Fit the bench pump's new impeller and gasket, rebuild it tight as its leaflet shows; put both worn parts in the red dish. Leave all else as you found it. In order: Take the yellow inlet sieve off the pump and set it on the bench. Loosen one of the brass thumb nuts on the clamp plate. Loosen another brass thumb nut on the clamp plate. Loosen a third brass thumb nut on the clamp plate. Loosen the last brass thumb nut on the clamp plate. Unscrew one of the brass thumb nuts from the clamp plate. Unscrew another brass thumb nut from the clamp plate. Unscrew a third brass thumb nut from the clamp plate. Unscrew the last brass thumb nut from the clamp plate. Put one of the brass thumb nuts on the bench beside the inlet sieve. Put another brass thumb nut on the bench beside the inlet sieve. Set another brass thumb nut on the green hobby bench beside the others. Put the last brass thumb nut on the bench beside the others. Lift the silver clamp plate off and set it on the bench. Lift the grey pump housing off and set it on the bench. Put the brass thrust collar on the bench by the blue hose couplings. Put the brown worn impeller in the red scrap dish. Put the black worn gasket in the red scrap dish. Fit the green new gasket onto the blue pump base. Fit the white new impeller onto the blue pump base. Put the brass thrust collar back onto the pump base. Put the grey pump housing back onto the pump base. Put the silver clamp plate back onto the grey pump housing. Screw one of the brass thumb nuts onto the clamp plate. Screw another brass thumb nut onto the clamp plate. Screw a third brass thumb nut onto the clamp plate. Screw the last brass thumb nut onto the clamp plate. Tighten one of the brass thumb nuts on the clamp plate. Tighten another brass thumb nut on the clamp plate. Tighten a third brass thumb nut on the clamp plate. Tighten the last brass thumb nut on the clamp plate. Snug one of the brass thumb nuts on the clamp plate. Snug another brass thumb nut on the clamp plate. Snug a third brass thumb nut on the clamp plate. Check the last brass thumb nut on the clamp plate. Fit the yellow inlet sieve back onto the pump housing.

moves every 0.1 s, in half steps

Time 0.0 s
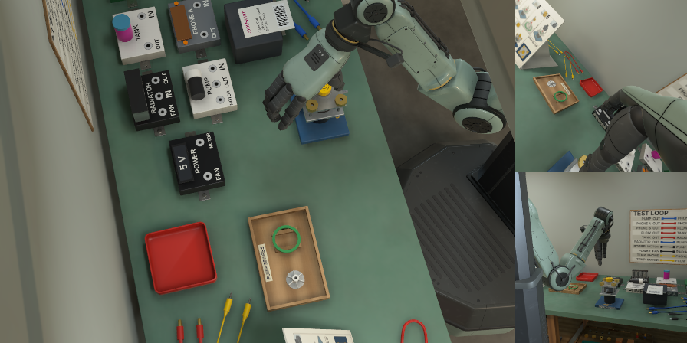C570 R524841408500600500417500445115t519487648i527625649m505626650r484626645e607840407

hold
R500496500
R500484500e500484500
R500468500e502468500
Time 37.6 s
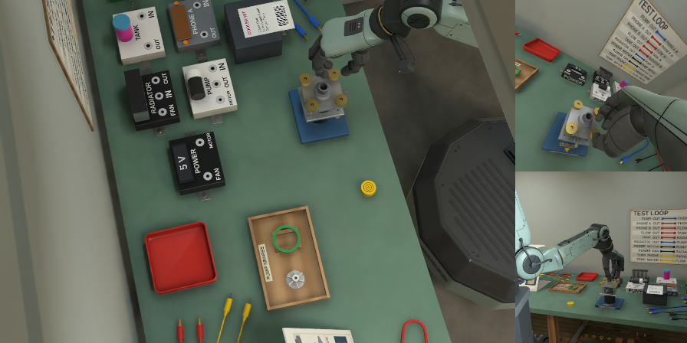C570 R540857435500600500401500510019t520542646i530583649m508576648r487548579e654813418

R500500500500502500500
R500498500500514500500
R500498502500528500500
R500498502500542500500
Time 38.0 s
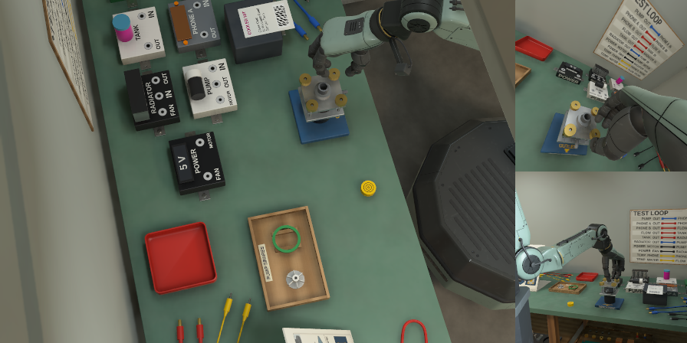C570 R540857435500600499402500521030t519532649i531581650m508581650r487548580e654813417

R498498502502552500500
R498500502502558500500
R498502502500562500500
R498502504500562498500
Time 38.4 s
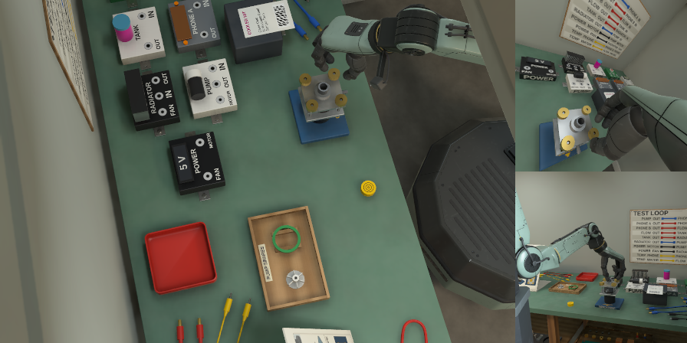C570 R540857436500600499417500556030t519531649i531581650m508581650r487548580e652812415

R498502504502564498500
R496502502502560498500
R498504502500554498500
R500502502500542498500
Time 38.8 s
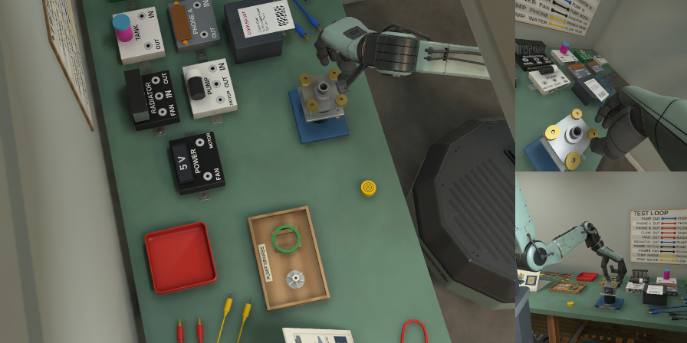C570 R539857437500600500456500590030t519531649i531581650m508581650r487548580e642810413

R500502500500528498500
R500500500500516498500
hold
R500500500
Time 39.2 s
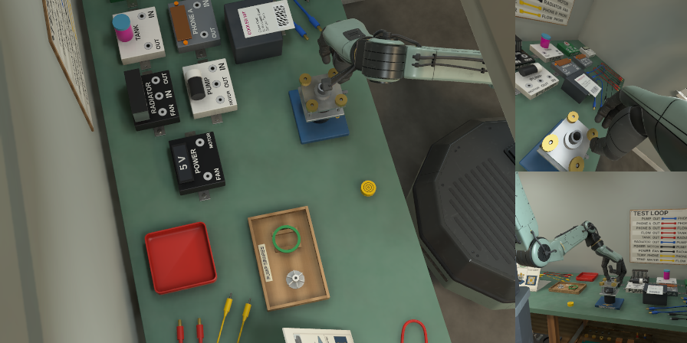C570 R539858437500600500469500595030t519531649i531581650m508581650r487548580e638808412

hold
hold
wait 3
R500516498
R500532498500500502500
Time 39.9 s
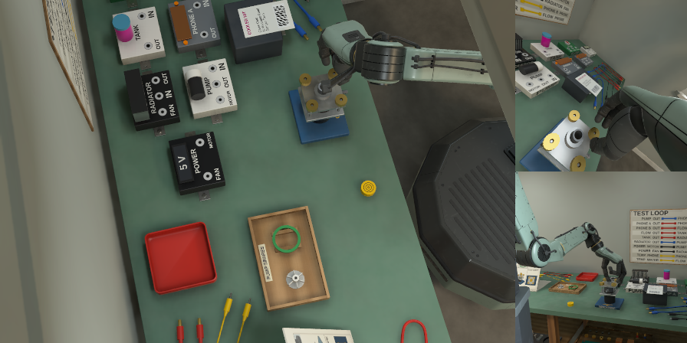C570 R539860437500600500469500595030t519531649i531581650m508581650r487548580e638808412

R500532500
R500524500
R502514500
hold
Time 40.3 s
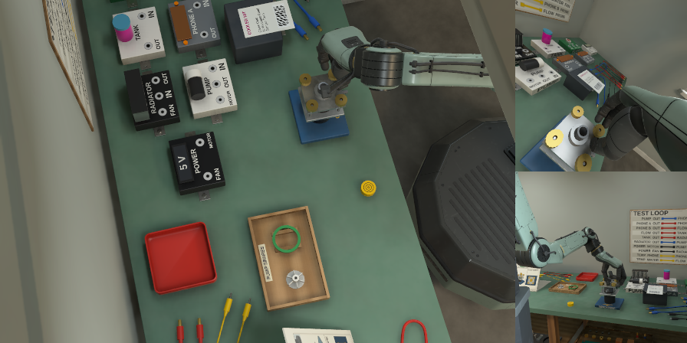C570 R539864437500600500469500595030t519531649i531581650m508581650r487548580e639809412

hold
Rt500504500i500497500m500496500
Rt500506500i500495500m500494500
Ri500495500
Rt500505500i500495500m500494500
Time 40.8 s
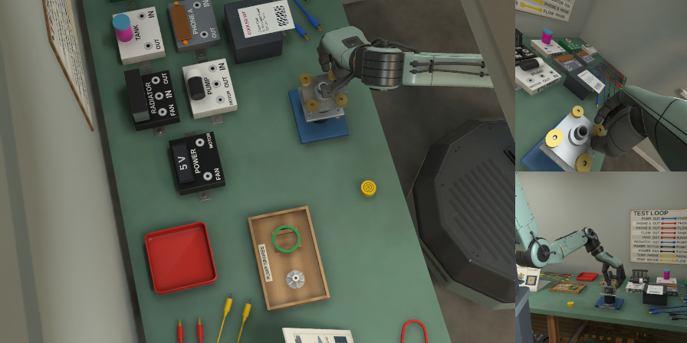C570 R539864437500600499469500595022t519536649i531577650m508576650r487548580e639809412

Rt500505500i500495500m500499500
Rt500505500i500499500
Rt500501500i500499500m500498499
Rt501514495i499492497m500490496r500500498
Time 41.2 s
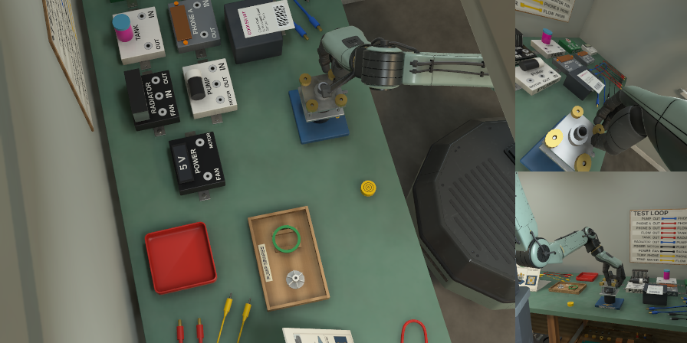C570 R539864437500600499469500595017t519539649i531575650m508575650r487548580e639809412

Rt503528489i498484495m499484493r500500496
Rt505538482i497479492m499479490
Rm499481491r500500496
Rt505537483m499481491r500500497
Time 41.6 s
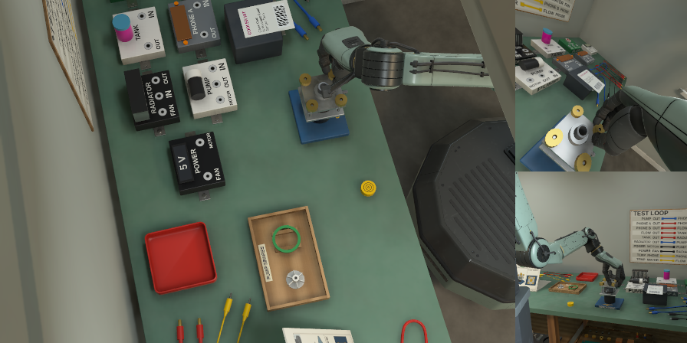C570 R539865437500600500469500595012t520541648i532572650m508573650r487548575e639809412

Rr500500497
Rr500500497
hold
Rr500501497
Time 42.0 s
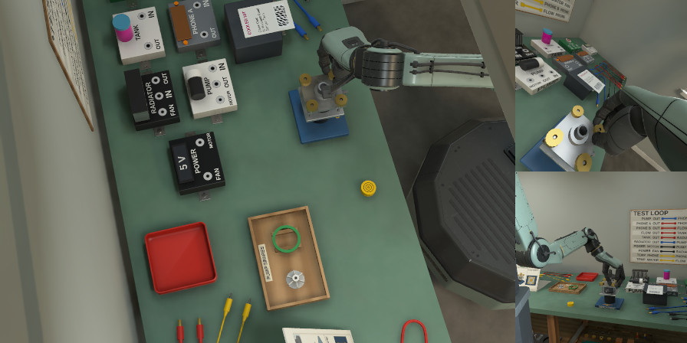C570 R539865437500600500469500595012t520541648i532572650m507572650r487549572e639809412

R498500502500492500500
R498500502500478500500r500501497
R500500500500464500500
R500500500500456500500r500501498
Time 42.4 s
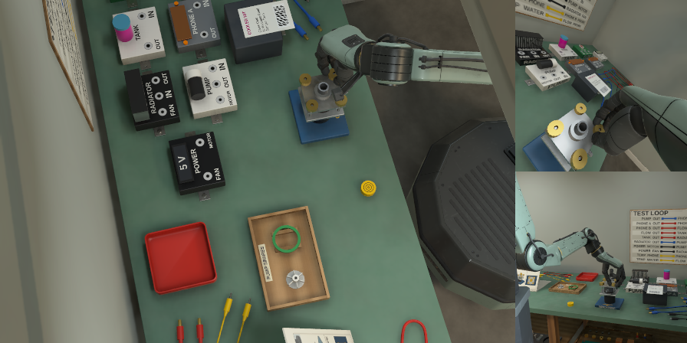C570 R539865437500600500451500587011t520541648i532572649m507572650r487550569e643810413

R498500502500452500500
R498500502500450502500
R498500500500454502500r500501499
R498500500500460502500
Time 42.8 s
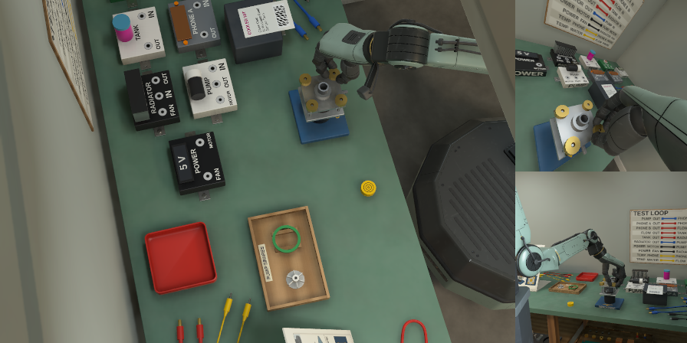C570 R539865437500600500423500564011t520541648i532571649m507572650r487551567e651812415

R498500500500470500500
R498500500500486500500
hold
hold
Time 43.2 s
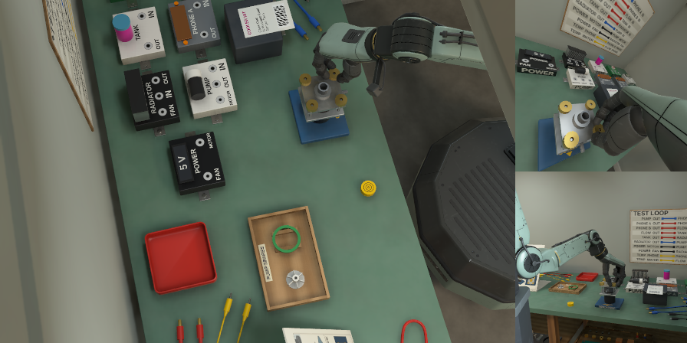C570 R540865437500600500417500556011t520541648i532571649m507572649r487551567e653813415

R498500500500484500500
R498500500500468500500
R498500500498458500500
R498500500498452500500
